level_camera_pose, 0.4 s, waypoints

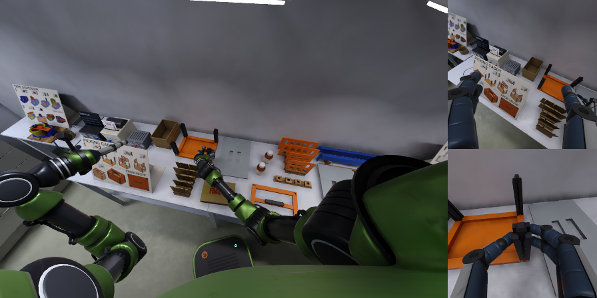R -97 788 550, 24 51 82, 96 -4 -26, 19, tips 0 -18 144, 12 18 146, -12 17 146. L -442 433 322, -21 53 82, 97 0 24, 126, tips 0 75 145, 12 -74 147, -12 -74 147. Base. Camera 922, 0 81 58, 100 0 0
R476697387524551582596496474019t500500500i500500500m500500500 L389608331479553582597500524126t500500500i500500500m500500500 B500500500

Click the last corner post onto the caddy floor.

R476701387523553582597497474004t500532483i500471486m500474488 L390608331479554582597500524126
